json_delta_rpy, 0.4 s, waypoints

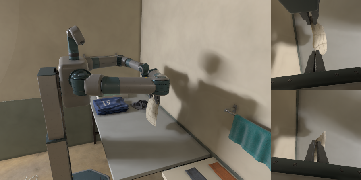R 653 -75 302, 25 8 -96, -97 2 -25, 9. L 653 47 301, 25 -10 -96, -97 -3 -25, 4. Base. Camera 12 -1212 900, 34 87 -36, 93 -36 2

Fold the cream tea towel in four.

{"right": {"position": {"x": 19.6, "y": 11.1, "z": -32.5}, "rotation": {"roll": -0.1, "pitch": -0.1, "yaw": 0.1}, "grip": 0.05}, "left": {"position": {"x": 18.8, "y": 10.7, "z": -31.4}, "rotation": {"roll": -0.1, "pitch": 0.3, "yaw": -0.1}, "grip": 0.04}, "base": {"forward": -0.3, "left": -0.4, "turn_left": -0.1}}
